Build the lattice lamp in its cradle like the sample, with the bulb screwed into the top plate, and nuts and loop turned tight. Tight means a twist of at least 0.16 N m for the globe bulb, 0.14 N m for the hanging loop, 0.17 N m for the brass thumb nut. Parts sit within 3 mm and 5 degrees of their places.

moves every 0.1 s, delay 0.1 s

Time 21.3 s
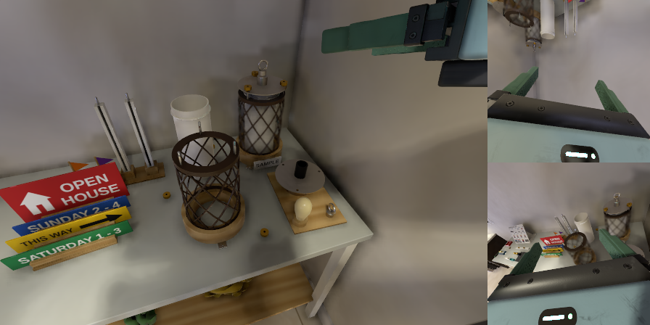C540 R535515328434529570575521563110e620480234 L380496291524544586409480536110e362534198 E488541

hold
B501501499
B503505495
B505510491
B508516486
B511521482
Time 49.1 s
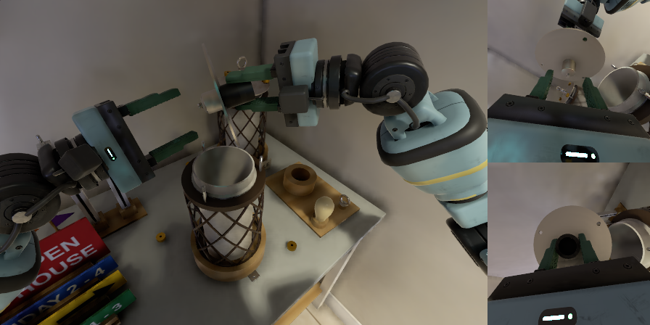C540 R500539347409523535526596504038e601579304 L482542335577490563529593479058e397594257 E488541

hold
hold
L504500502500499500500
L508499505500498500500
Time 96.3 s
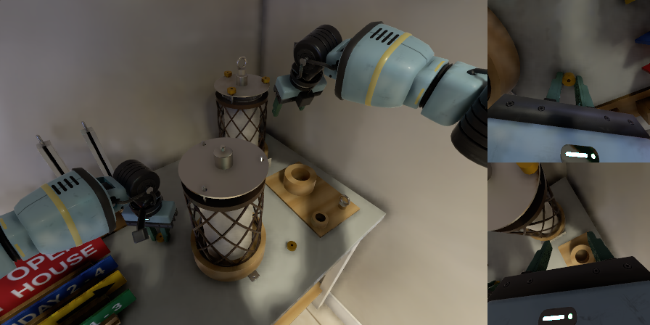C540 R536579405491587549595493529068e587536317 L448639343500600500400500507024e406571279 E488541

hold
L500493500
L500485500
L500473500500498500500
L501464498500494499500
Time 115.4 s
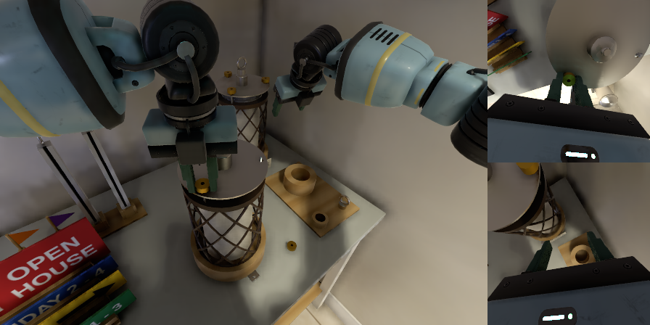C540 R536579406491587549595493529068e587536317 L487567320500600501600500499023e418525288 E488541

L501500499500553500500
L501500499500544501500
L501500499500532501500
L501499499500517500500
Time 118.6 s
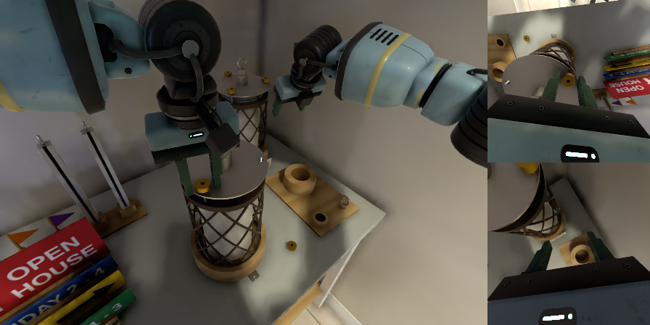C540 R536579405491587549595493529068e587536317 L487566320500600500410500457034e421507282 E488541

L499499500500445500500
L500500500500448500500
L500500500500457500500
L500500500500473500480
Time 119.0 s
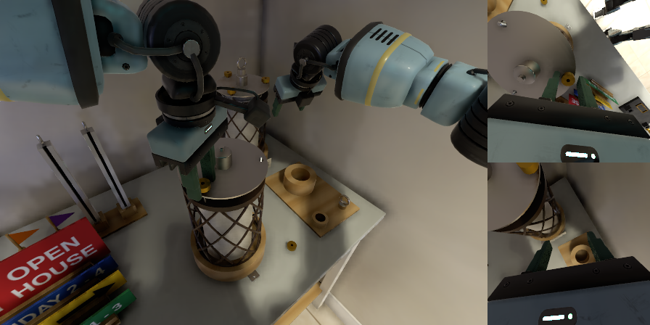C540 R536579405491587549595493529068e587536317 L487566320500600501470501405034e423501279 E488541

L500500500500507500500e502499500
L500500500500538500500
L500500499500553500500
L500500499500555500500
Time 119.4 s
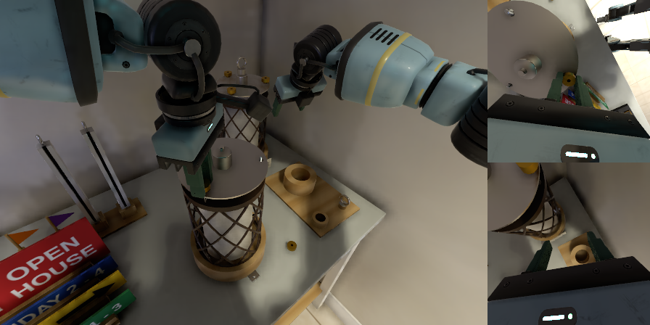C540 R536579405491587549595493529068e587536317 L487566320500600501466501406023e423501279 E488541

L500500499500556500500
L500500499500556500500
L500500499500555501500
L500500498500555501500e498510504
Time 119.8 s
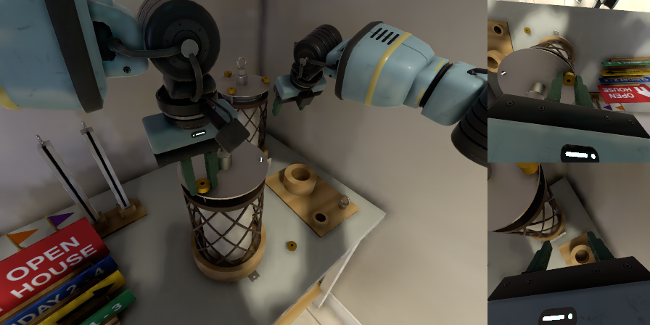C540 R536579405491587549595493529068e587536317 L487566320500600501407501462023e420507282 E488541

L500500498499555500500
L500500498499555500500
L500500498500555500500
L500500498500556500500
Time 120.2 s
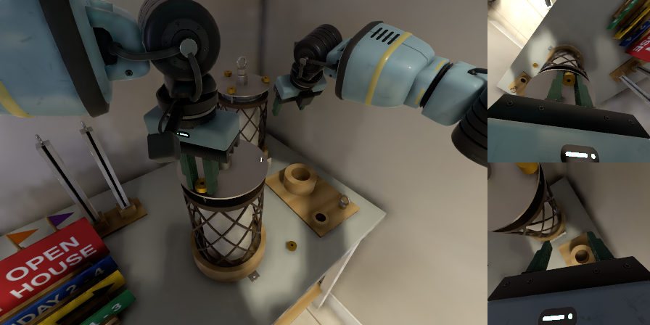C540 R536579405491587549595493529068e587536317 L487566320500600501410500543023e419512284 E488541

L500500499500556501500e499509503
L500500499500555501500
L500500499500555500500
L500500499500555500500
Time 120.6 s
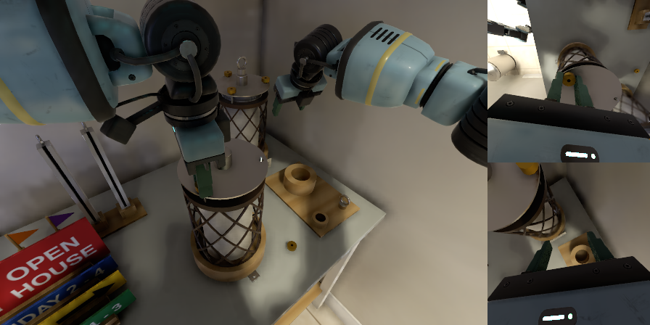C540 R536579405491587549595493529068e587536317 L487566320500600501471499596023e419517285 E488541

L500500499500556500500
L500500499500555500500e500506502
L500500499500554500500
L500500499500555501500
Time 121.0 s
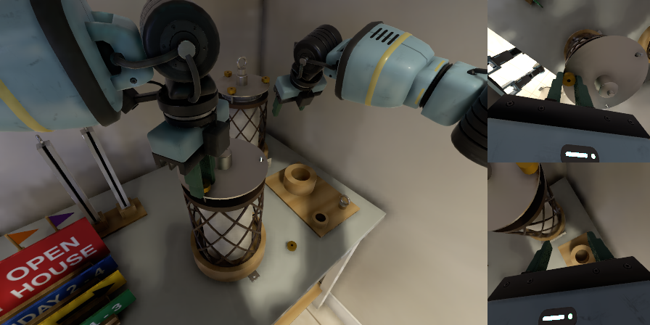C540 R536579405491587549595493529068e587536317 L487566320500600501560499580023e419522287 E488541

L500500499500555501500
L500500499500555500500
L500500499500555500500
L500500500500555500500e501503501
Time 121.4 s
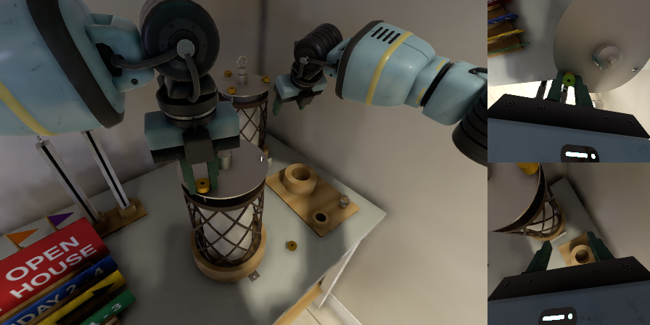C540 R536579405491587549595493529068e587536317 L487566320500600501600500509023e418526288 E488541

L500500500500555500500
L501500500500553501500
L501500499500543501500
L501500499500531500500
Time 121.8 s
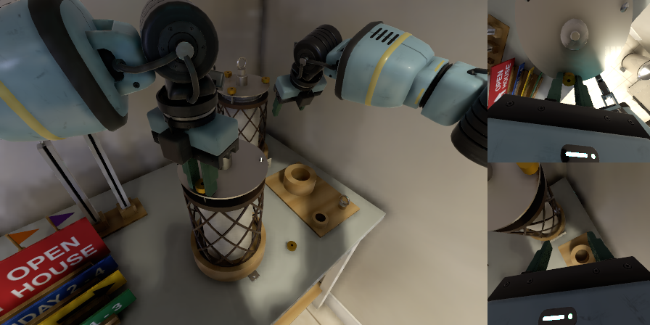C540 R536579405491587549595493529068e587536317 L487567320500600501581500442023e419528288 E488541

L501500499500517500500
L501500499500506500500
hold
hold
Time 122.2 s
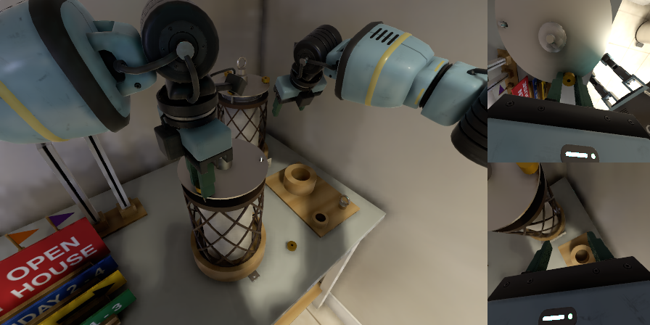C540 R536579405491587549595493529068e587536317 L487567320500600501560501420023e419529288 E488541

L501500499500477500512
L501500499500454500500
L500500500500445500500
L500500500500445500500e500490498
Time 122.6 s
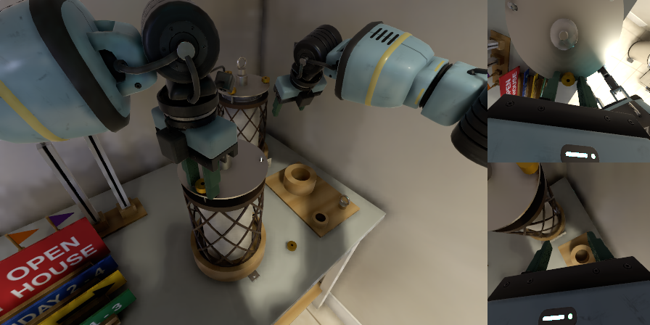C540 R536579405491587549595493529068e587536317 L487567320500600501583500445035e419528288 E488541

L500500501500445500500
L500499500500445500500
L500499500500445500500
L500500500500446500500
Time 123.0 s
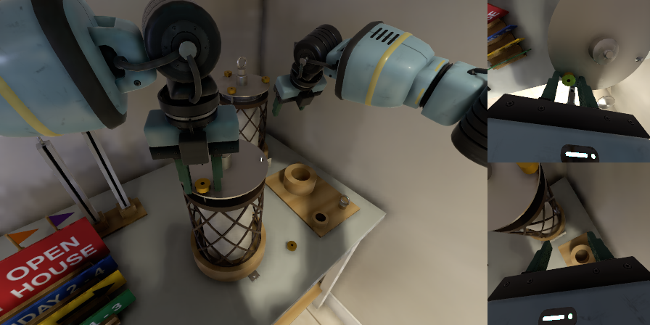C540 R536579405491587549595493529068e587536317 L487566320500600501597500525035e419524288 E488541

L499500500500446500500
L499500500501445500500e499490497
L500500500501445500500
L500500500500446499500
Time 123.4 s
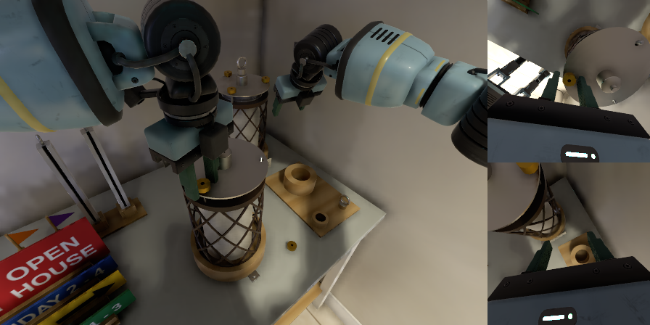C540 R536579405491587549595493529068e587536317 L487566320499600501538500592035e419520286 E488541

L500499500500446499500
L500500500500448500500e501488496
L500500500500457500500
L500500500500472500480
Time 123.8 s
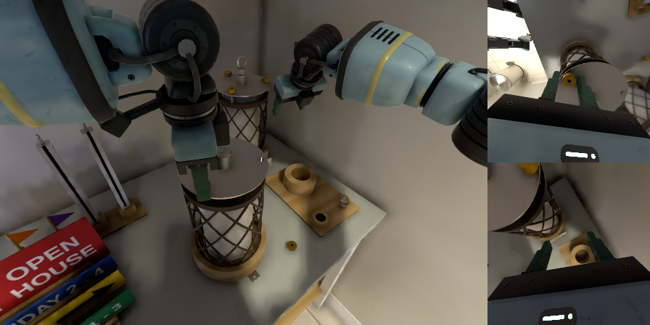C540 R536579405491587549595493529068e588536317 L487566320500600501469499595035e419517285 E488541

L500500500500506500500
L500499500500538500500
L501500500500552500500
L501500499500555500500
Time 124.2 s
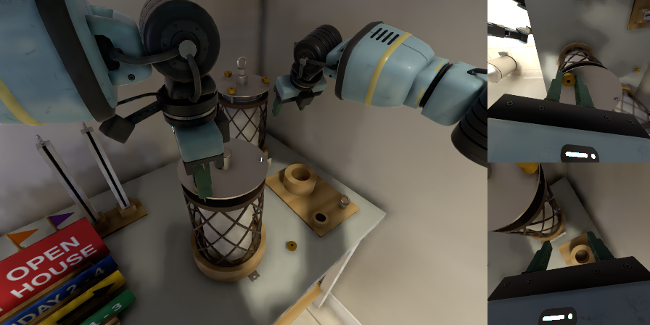C540 R536579405491587549595493529068e587536317 L487566320500600501472499596024e419517285 E488541

L501500499500555500500
L501500499500555500500e500507502
L501500499500555500500
L501500499499555500500
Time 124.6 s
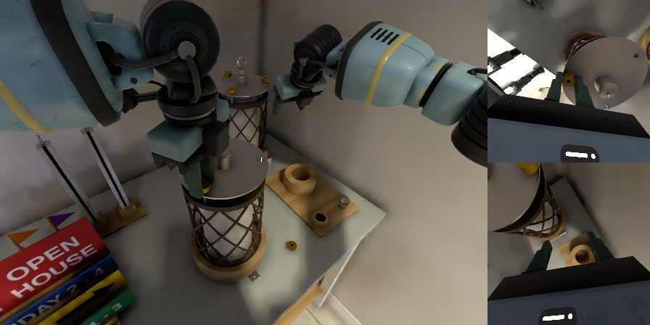C540 R536579406491587549595493529068e587536317 L487567321500600501560499580024e418523287 E488541

L501500498499555500500
L501500498500555500500
L501500498500555500500
L501500498499555500500
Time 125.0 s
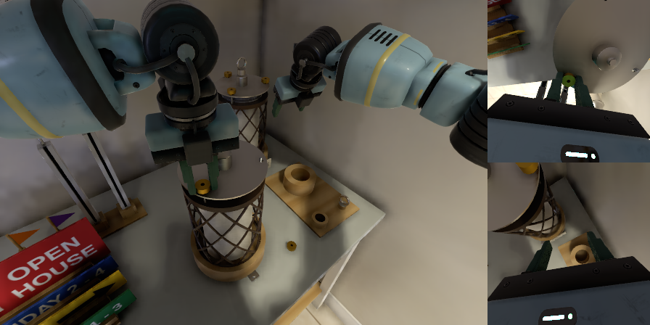C540 R536580406491587549595493529068e587536317 L487567321500600501598500520024e418526288 E488541

L500500498499555501500e501503501
L500500498500553501500
L500500498500543500500
L500500498500532500500
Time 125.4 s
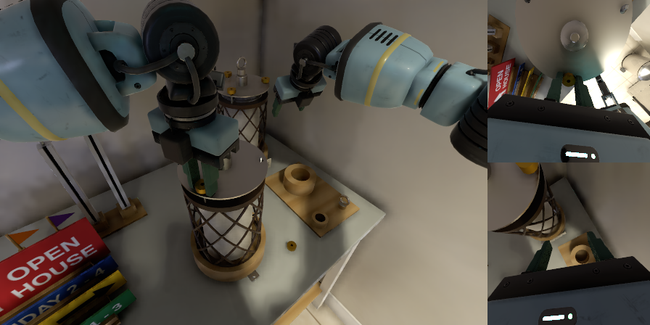C540 R536579405491587549595493529068e587536317 L487567321500600501576501436024e419528288 E488541

L500500498499517500500
L500500499499506501500
hold
L500500499500500500500
